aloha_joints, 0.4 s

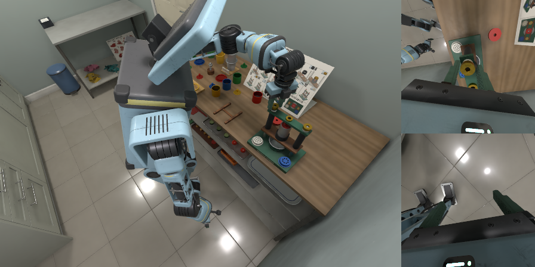R joints 19 23 -73 41 24 -21 52, 118 -300 393, 0 0 -100, -2 -100 0, 110. L joints 119 -3 -89 66 -80 96 166, 499 -66 1107, 0 0 -100, 99 13 0, 38. Torso joints 474. Base. Camera 142 -610 1716, 2 60 -80, 99 -14 -8
[2.076, -0.045, -1.553, 1.145, -1.388, 1.667, 2.905, 0.35, 0.331, 0.408, -1.269, 0.715, 0.419, -0.358, 0.912, 1.00, 0.474, 0.000, 0.000, 0.000]

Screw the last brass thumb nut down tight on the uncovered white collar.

[2.070, -0.045, -1.537, 1.146, -1.400, 1.680, 2.604, 0.21, 0.330, 0.408, -1.268, 0.715, 0.417, -0.358, 0.913, 1.00, 0.474, 0.000, 0.000, 0.000]
